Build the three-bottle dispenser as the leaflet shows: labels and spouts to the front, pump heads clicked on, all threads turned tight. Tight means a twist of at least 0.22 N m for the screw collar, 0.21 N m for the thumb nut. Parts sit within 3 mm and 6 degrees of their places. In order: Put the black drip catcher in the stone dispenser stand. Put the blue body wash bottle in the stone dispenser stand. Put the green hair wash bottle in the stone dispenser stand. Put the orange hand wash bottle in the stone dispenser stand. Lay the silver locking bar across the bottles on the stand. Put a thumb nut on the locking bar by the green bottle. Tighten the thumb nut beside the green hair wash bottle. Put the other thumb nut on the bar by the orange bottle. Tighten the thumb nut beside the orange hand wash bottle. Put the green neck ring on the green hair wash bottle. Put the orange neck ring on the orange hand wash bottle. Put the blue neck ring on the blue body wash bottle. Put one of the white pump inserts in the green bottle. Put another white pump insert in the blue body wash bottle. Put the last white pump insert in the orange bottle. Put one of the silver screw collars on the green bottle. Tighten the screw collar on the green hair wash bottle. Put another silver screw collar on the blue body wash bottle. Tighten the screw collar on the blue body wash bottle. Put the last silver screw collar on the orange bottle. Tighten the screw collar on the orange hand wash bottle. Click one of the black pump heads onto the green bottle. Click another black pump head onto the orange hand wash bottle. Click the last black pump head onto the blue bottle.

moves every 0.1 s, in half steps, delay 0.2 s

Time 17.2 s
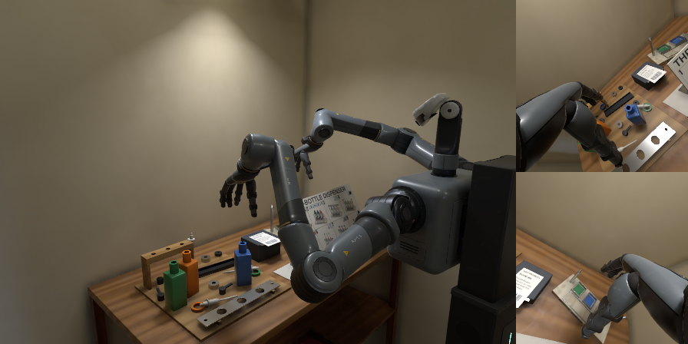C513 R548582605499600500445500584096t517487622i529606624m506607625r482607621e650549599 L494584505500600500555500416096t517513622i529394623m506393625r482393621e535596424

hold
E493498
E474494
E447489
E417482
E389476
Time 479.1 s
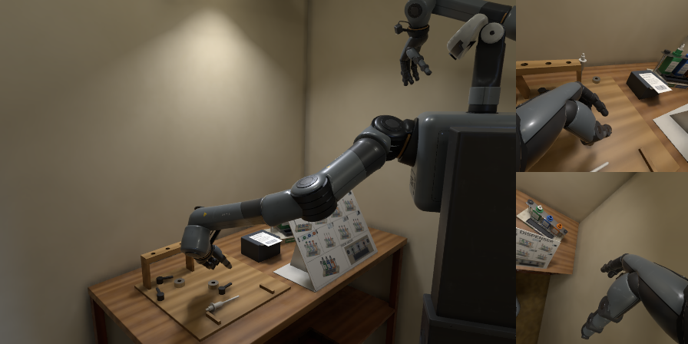C513 R640488563535592482490522597096t517487622i529606623m506607625r482607621e701466508 L476635512559573534563486423007t517470623i525437625m506456575r487460567e538561451

L465524409495474503500
L466524410494474502500
L469522415496474500500
L479522438498480501500
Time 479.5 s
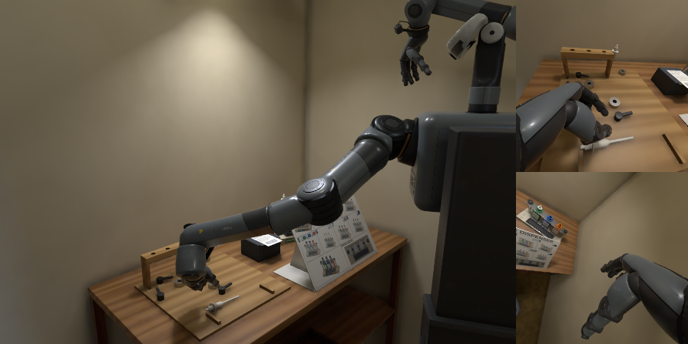C513 R640488563535592482490522597096t517487622i529606623m506607625r482607621e701466508 L467640492549575544577485438007t517470623i525437625m506456575r487460567e540562449

L490520466498488501500
L496512486
hold
L501500502
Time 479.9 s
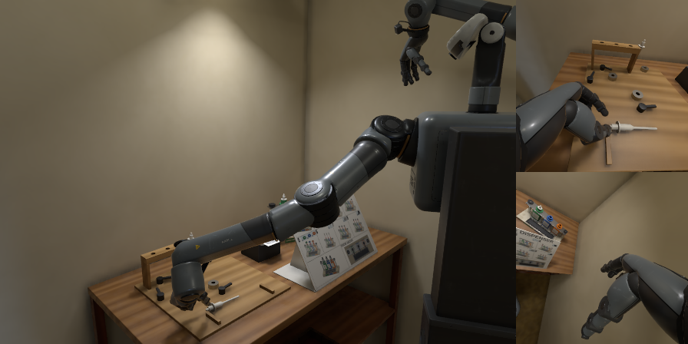C513 R640488563535592482490522597096t517487622i529606623m506607625r482607621e701466508 L462644478542576549586485451007t517470623i525437625m506456575r487460567e539564452

hold
L503502501
L508514509
L515528519498498501500
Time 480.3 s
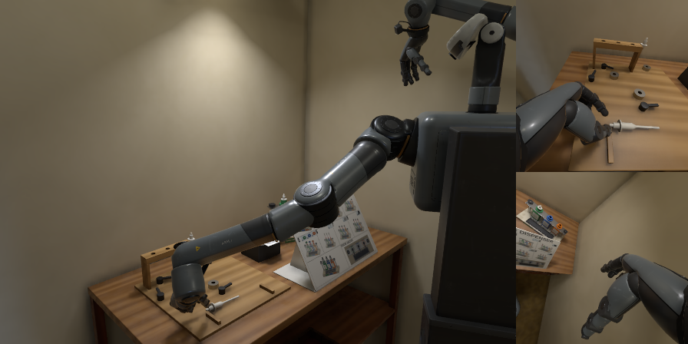C513 R640488563535592482490522597096t517487622i529606623m506607625r482607621e701466508 L462645478541577549586485451007t517470623i525437625m506456575r487460567e539564452

L517534522
L517532520
L513524516
L507514507
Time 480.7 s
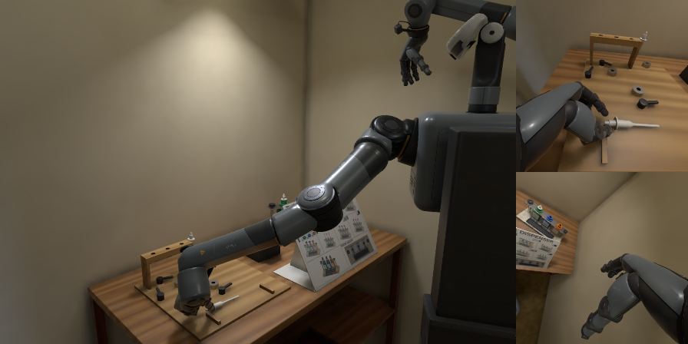C513 R640488563535592482490522597096t517487622i529606623m506607625r482607621e701466508 L464650481541577549586485452007t517470623i525437625m506456575r487460567e541567451

L502506503
hold
hold
hold
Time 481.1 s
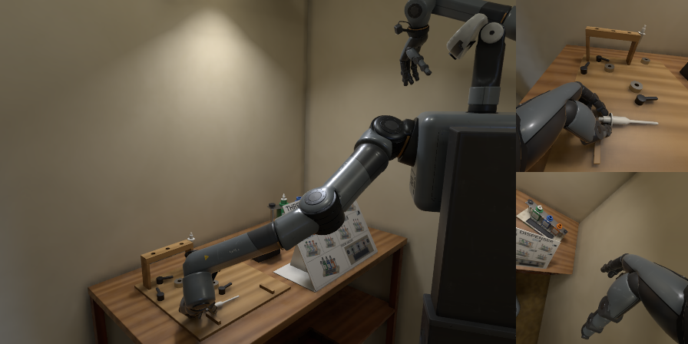C513 R640488563535592482490522597096t517487622i529606623m506607625r482607621e701466508 L466654483541577549587485452007t517470623i525437625m506456575r487460567e542569452

Lt500496500i500506500
hold
Lt500496500i500507499
Lt500496500i500507499
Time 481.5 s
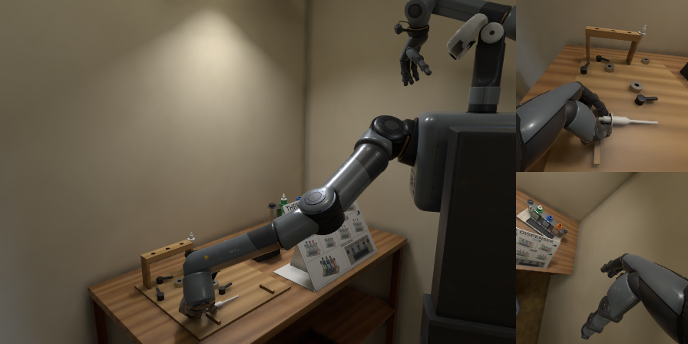C513 R640488563535592482490522597096t517487622i529606623m506607625r482607621e701466508 L466654483541577549587485452006t517469623i525438625m506456575r487460567e542569452

Lt500497499i500504498m500500499
Lt501493498i500507497m500500497r500500498
Lt501489496i499510496r500500497
Lt502490497i499509497m500500497r500500497
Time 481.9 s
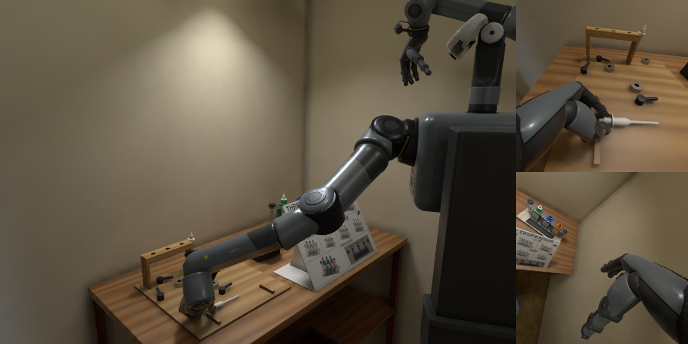C513 R640488563535592482490522597096t517487622i529606623m506607625r482607621e701466508 L466654483541577549587485452001t516467624i524444625m506456575r487460567e542569452

Li499510496m500500497r500500497
Lm500500497r500500497
Lm500500497r500500497
hold
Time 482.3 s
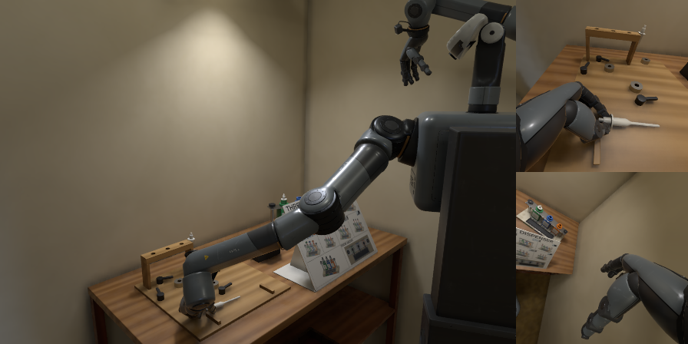C513 R640488563535592482490522597096t517487622i529606623m506607625r482607621e701466508 L466654483541577549587485452000t516466623i524444625m506456571r487460563e542569452

Li499509497m500500497r500500497
L500498500
L500496500t503490497m500500497r500499498
L500488504500504500500
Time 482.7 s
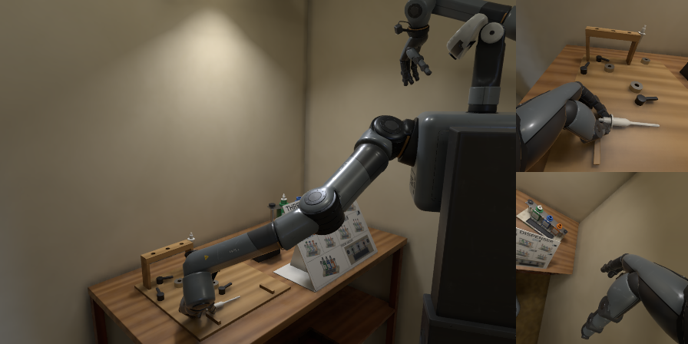C513 R640488563535592482490522597096t517487622i529606623m506607625r482607621e701466508 L466654483541577549587485452000t516466623i524444625m506456567r487460559e542569452

L503476515498510501500e499480484
L505472530496518505500i499510496m500499498r500499499
L507474543494526509500
L508476552494532509500
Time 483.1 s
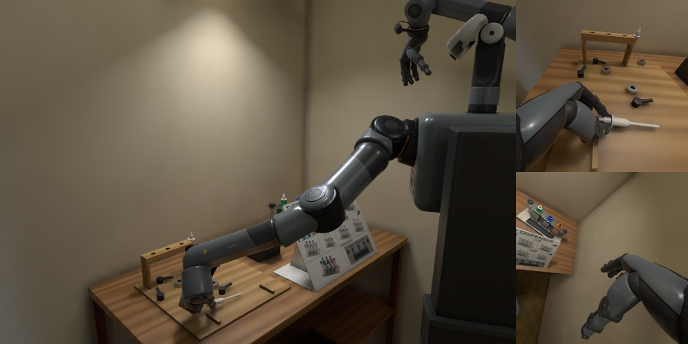C513 R640488563535592482490522597096t517487622i529606623m506607625r482607621e701466508 L466650485542578546584485448000t516466623i524444625m506456565r487459558e542567450

L510478556492536510500
L511478557493536512500
L510478556495534510500
L510478556498534511500
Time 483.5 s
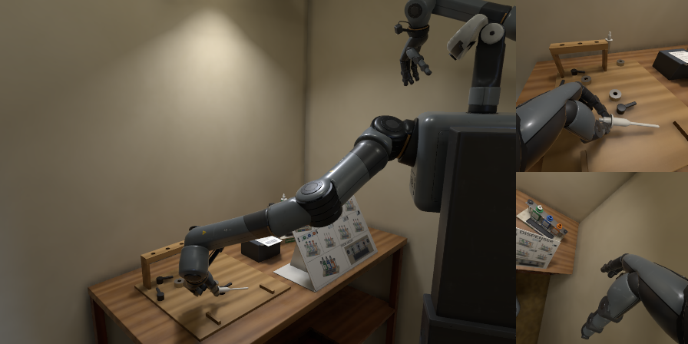C513 R640488563535592482490522597096t517487622i529606623m506607625r482607621e701466508 L469646497546584530570487430000t516466623i524444625m506455563r487458557e540563450

L511478555498534511500
L512476556496534512500e483482514
L512478556497534514500e483482514
L512478556499532513500e484486515
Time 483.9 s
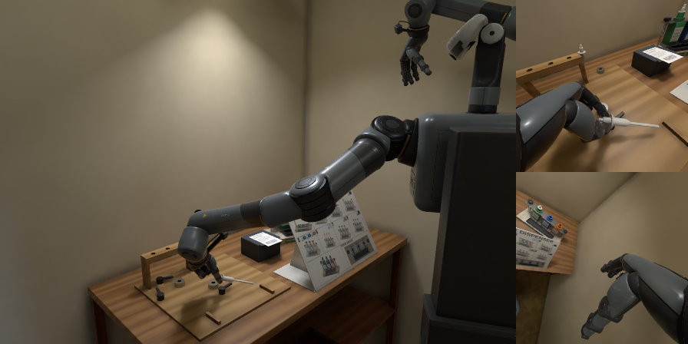C513 R640488563535592482490522597096t517487622i529606623m506607625r482607621e701466508 L471641508544588516550490414000t516466623i524444625m506455563r487458557e537561453

L515476557500534512500e488494518
L515476557500534512500e494510520
L516476558501532513500
L516476558503532515500
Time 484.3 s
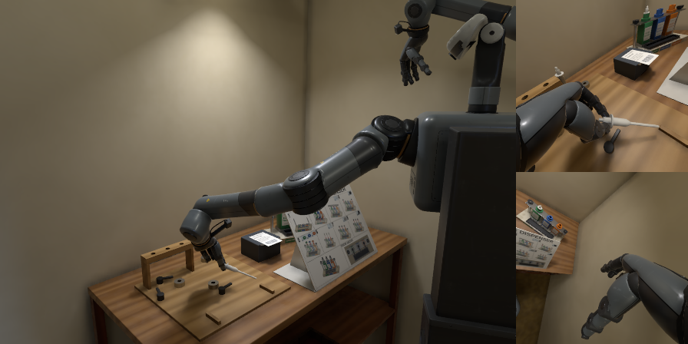C513 R640488563535592482490522597096t517487622i529606623m506607625r482607621e701466508 L474636521538593504527493404000t516466623i524444625m506455563r487458557e533558456

L518476557503534515500
L519474559504534514500
L520474561506532513500
L523474561506532513500
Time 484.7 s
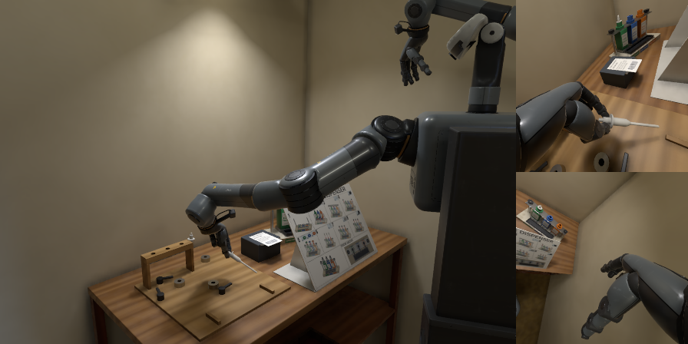C513 R640488563535592482490522597096t517487622i529606623m506607625r482607621e701466508 L478631533527596497502496400000t516466623i524444625m506455563r487458557e531559460

L526474562506534513500
L526474562509532513500
L528472565509532513500
L530470564509532513500e487492528
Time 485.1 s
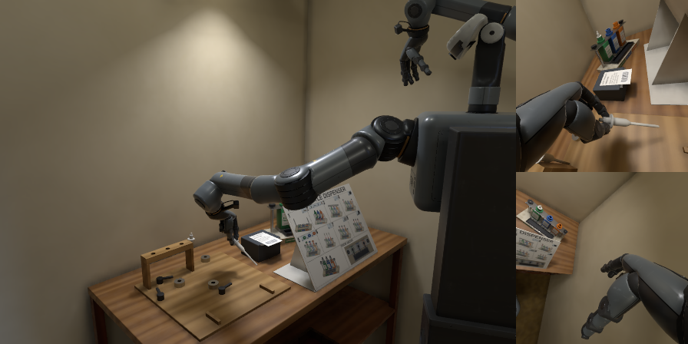C513 R640488563535592482490522597096t517487622i529606623m506607625r482607621e701466508 L483626547516599496477500403000t516466623i524444625m506455563r487458557e528558466

L532470568511532514500e489492526
L535468568513530513500e491498527
L538466570515530512500e492500529
L542466573518530512500
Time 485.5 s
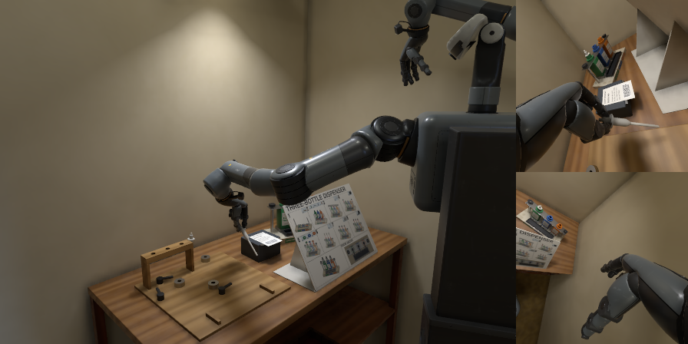C513 R640488563535592482490522597096t517487622i529606623m506607625r482607621e701466508 L489620562505600501454503411000t516466623i524444625m506455563r487458557e526557472

L547464577518530512500t504490497r500499499
L548464578519528511500
L554462580521526510500
L557462577521522510500e496500531
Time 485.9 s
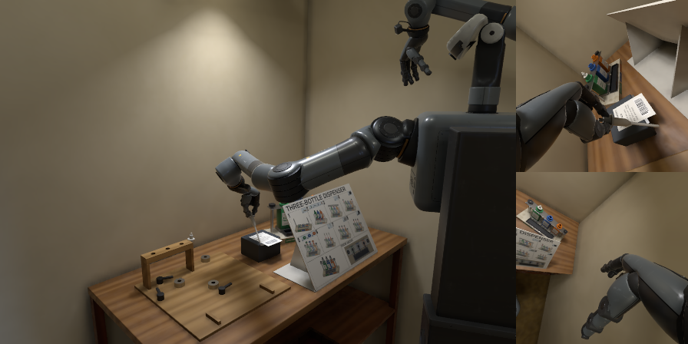C513 R640488563535592482490522597096t517487622i529606623m506607625r482607621e701466508 L499612579497599513434508425000t517466623i524444625m506455563r486457556e524558479

L558462575521520510500
L559462574523518509500
L562462574523516509500
L564462573523514506500
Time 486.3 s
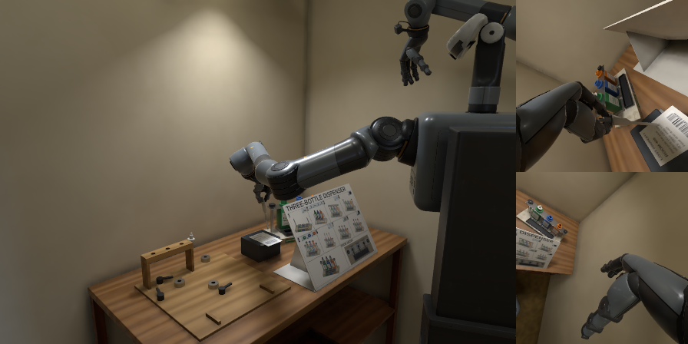C513 R640488563535592482490522597096t517487622i529606623m506607625r482607621e701466508 L511604596493595530422513439000t517466623i524444625m506455563r486457556e523559486

L564464570523512506500e500504533
L566464569523510506500e500500533
L568464568523508506500
L568464568523508506500
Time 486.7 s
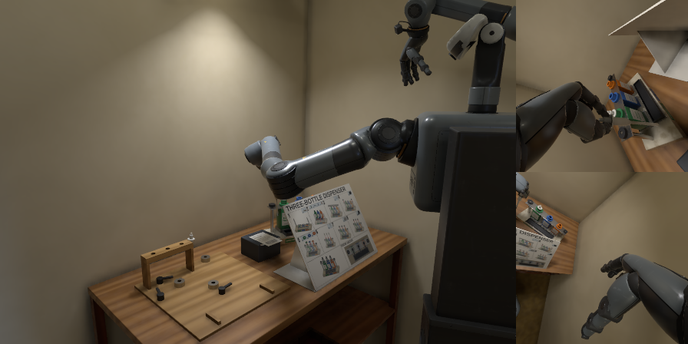C513 R640488563535592482490522597096t517487622i529606623m506607625r482607621e701466508 L525596613492588546415518450000t517466623i524444625m506455563r486457556e524560494

L569464567525506505500
L568464565524506504500
L566466562522506505500e507500541
L554478551518504502500
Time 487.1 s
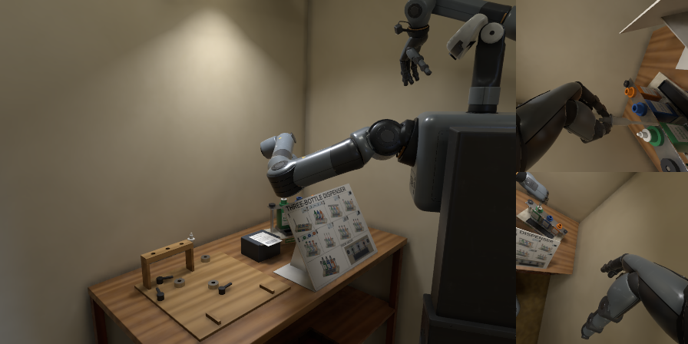C513 R640488563535592482490522597096t517487622i529606623m506607625r482607621e701466508 L541588628491579561412522458000t517466623i524444625m506455563r486457556e525561502

L536494529513502501500
L519504514
L506504506503500501500
hold
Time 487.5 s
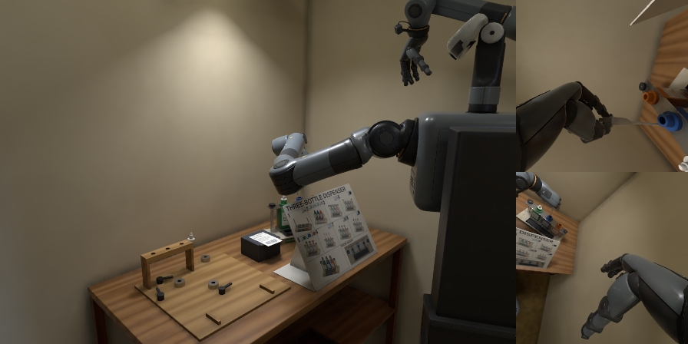C513 R641488563535592482490522597096t517487622i529606623m506607625r482607621e701466508 L551584638491571570410525463000t517466623i524444625m506455563r486457556e527562510

L499500498
hold
Le493486500
L500498500e484466498
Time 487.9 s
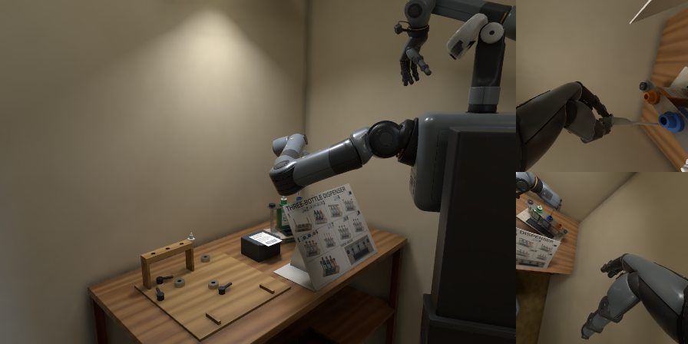C513 R640488563535592482490522597096t517487622i529606623m506607625r482607621e701466508 L551584638491571570410525464000t517466623i524444625m506455563r486457556e527563510

Le482452498
Le483450499
L499500498
hold
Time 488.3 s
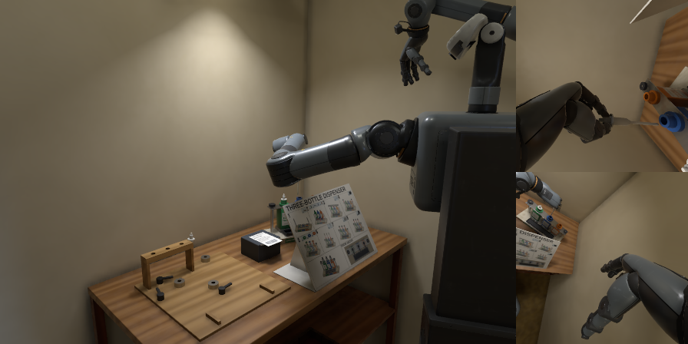C513 R640488563535592482490522597096t517487622i529606623m506607625r482607621e701466508 L551584638491571570410525463000t517466623i524444625m506455563r486457556e524556510

hold
hold
L505502497
L510506493
L510506493501500497500
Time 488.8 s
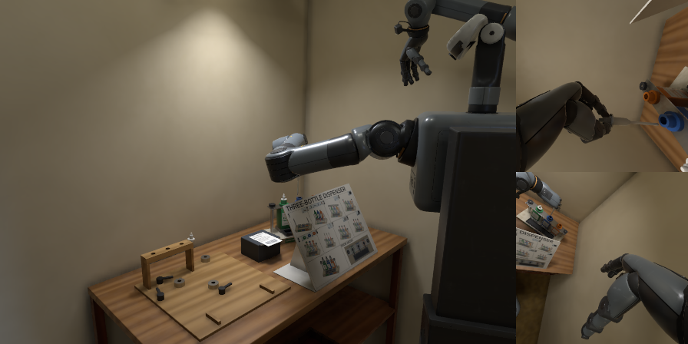C513 R640488563535592482490522597096t517487622i529606623m506607625r482607621e701466508 L551584638491571570410525463000t517466623i524444625m506455563r486457556e523553510

L507510496
L503536498e502506499
L502564499e507520500
L500574500
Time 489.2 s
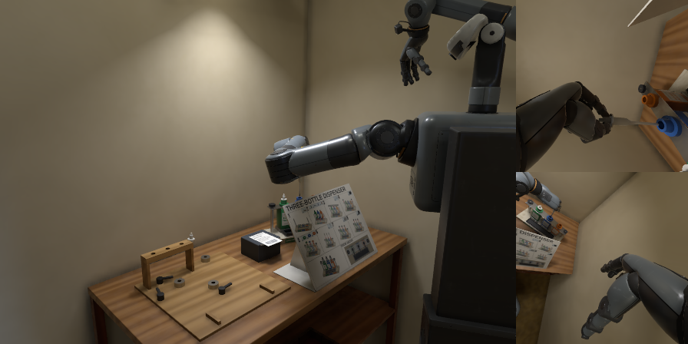C513 R641488563535592482490522597096t517487622i529606623m506607625r482607621e701466508 L553587637492571570411526464000t517466623i524444625m506455563r486457556e523554509

L501570502
L502552499
L502530499
L501522497
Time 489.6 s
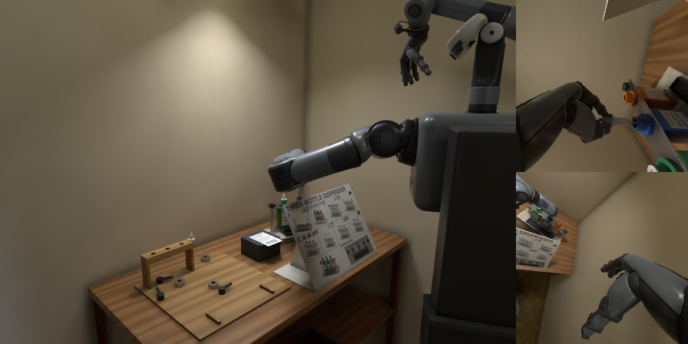C513 R640488563535592482490522597096t517487622i529606623m506607625r482607621e701466508 L553602637492571570411526463000t517466623i524444625m506455563r486457556e526560509

L502520499
L502528499
L502534499
L502530499
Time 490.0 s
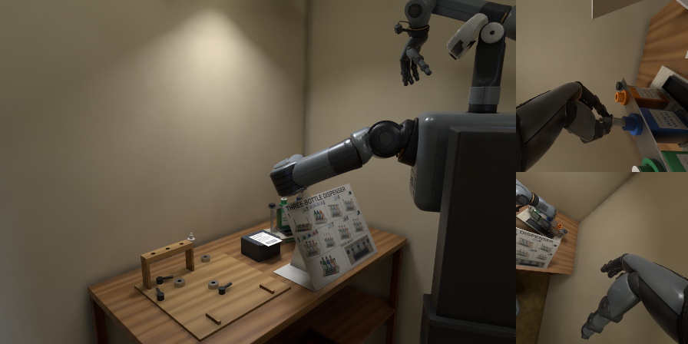C513 R640488563535592482490522597096t517487622i529606623m506607625r482607621e701466508 L553607637492570571411526463000t517466623i524444625m506455563r486457556e527564509

L502522499
L502512499
hold
hold
